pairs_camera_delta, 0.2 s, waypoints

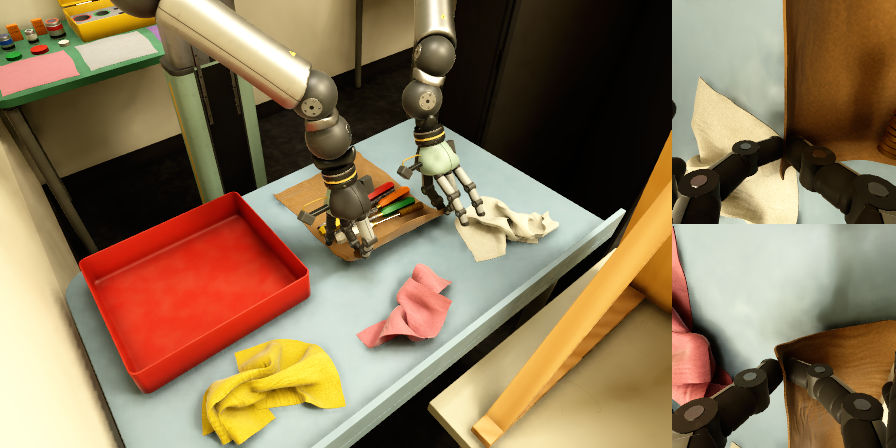R 48 47 879, 26 83 50, -54 -30 78, 0, tips 0 -9 145, 23 84 143, 0 6 148, -23 77 145. L 230 -34 976, 28 88 38, -50 -21 84, 0, tips 0 9 144, 23 -78 145, 0 -6 145, -23 -77 145. Base. Camera 714, -2 -71 -70

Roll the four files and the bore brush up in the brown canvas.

R: position x=-4 y=-9 z=-2 rotation rx=+0.9 ry=-0.4 rz=+0.4 thumb thumb_x=+0 thumb_y=+16 thumb_z=-8 index index_x=+0 index_y=+5 index_z=-4 middle middle_x=+0 middle_y=-27 middle_z=-15 ring ring_x=+0 ring_y=+0 ring_z=+0 | L: position x=-3 y=-10 z=-2 rotation rx=+1.3 ry=-0.6 rz=+0.6 thumb thumb_x=+0 thumb_y=-12 thumb_z=-6 index index_x=+0 index_y=+0 index_z=+0 middle middle_x=+0 middle_y=+18 middle_z=-9 ring ring_x=+0 ring_y=+0 ring_z=+0 | base forward=+0 left=+0 turn_left=+0.0
